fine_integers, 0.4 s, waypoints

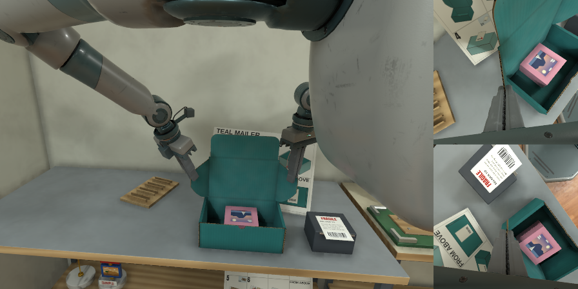R 570 -41 200, 8 5 -100, -54 84 0, 2. L 607 270 193, 33 -37 -87, -76 -65 -1, 2. Base. Camera -173 261 561, 94 -8 -32, -7 -100 3
56984,-4060,19996,-8618,29296,331,196,60683,26955,19341,25900,-11939,6922,197,0,0,0

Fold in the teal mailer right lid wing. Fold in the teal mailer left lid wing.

56071,-1495,20013,-1721,30511,93,6,58732,24342,19236,28796,-5918,7775,0,-5,2,-4
